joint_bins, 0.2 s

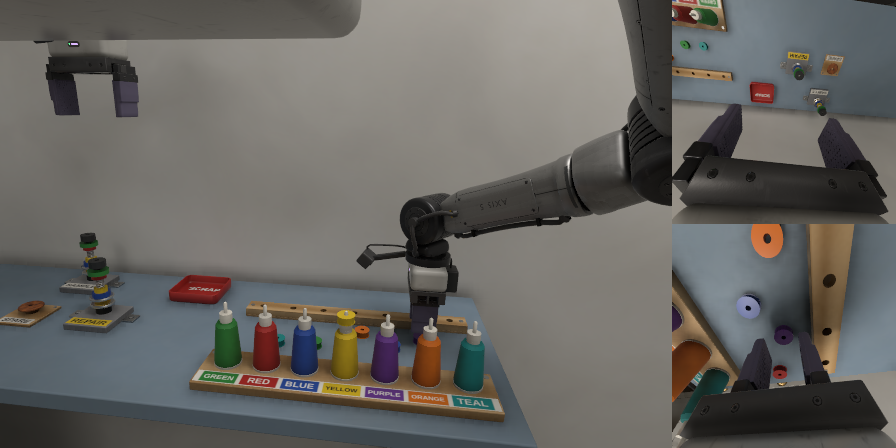R joints 48 36 -85 85 -123 67 -41, 474 -211 43, 0 0 -100, 100 8 0, 36. L joints 72 66 -74 127 -96 94 -121, 405 302 368, 0 0 -100, 0 100 0, 94. Torso joints 592. Base. Camera -161 -188 378, 94 19 -27, 20 -98 2

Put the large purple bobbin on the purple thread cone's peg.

126 125 127 122 127 124 126 97 128 128 128 128 128 128 128 255 128 128 128 128
